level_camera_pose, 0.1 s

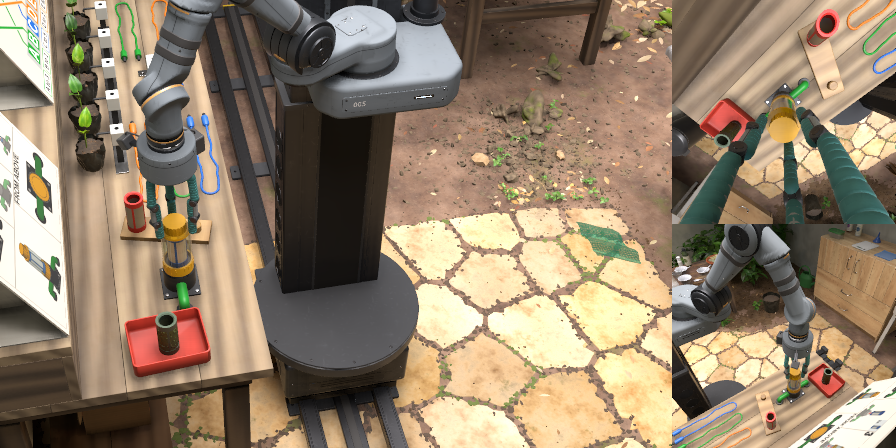R -237 1327 1313, 1 100 1, -25 -1 97, 53. Base. Camera 1494, 3 71 71, 100 -5 0
R441832578501600501475499597053 B500500500

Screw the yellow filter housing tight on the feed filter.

R441832578500600501450500586053
